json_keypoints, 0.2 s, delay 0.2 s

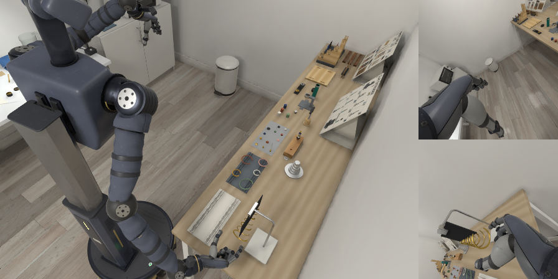R -14 -614 924, 99 -12 1, -12 -96 -24, 54, tips 15 0 125, 15 94 125, 6 44 70, -10 40 61, -22 41 55. L 547 41 1322, 0 0 -100, -100 0 0, 96, tips 15 12 123, 21 -106 124, 4 -106 125, -13 -107 122, -28 -104 102. Base. Camera -421 -689 1945, 61 27 -74, 43 -90 3
{"right": {"points": [-132.9, -599.7, 922.9, -9.5, -578.7, 932.3, -18.2, -650.2, 914.8], "thumb": [15.1, -0.4, 124.6], "index": [15.3, 93.8, 125.4], "middle": [6.5, 43.9, 69.6], "ring": [-9.9, 39.9, 61.4], "little": [-22.0, 41.0, 54.7]}, "left": {"points": [546.9, 41.2, 1441.6, 488.8, 41.3, 1321.7, 604.8, 41.3, 1321.6], "thumb": [15.0, 12.0, 123.1], "index": [21.1, -105.6, 124.2], "middle": [4.0, -106.2, 125.3], "ring": [-12.6, -106.9, 121.5], "little": [-28.2, -104.4, 102.2]}, "base": [0.0, 0.0, 0.000]}

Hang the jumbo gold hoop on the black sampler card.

{"right": {"points": [-177.6, -530.2, 940.4, -53.5, -513.1, 949.8, -64.7, -584.5, 931.6], "thumb": [15.2, -0.2, 124.6], "index": [15.4, 94.1, 125.4], "middle": [6.5, 43.5, 73.6], "ring": [-9.9, 40.4, 66.3], "little": [-21.0, 39.3, 58.5]}, "left": {"points": [546.3, 42.3, 1441.8, 488.3, 42.3, 1321.8, 604.3, 42.3, 1321.8]}, "base": [0.2, -0.1, 0.000]}
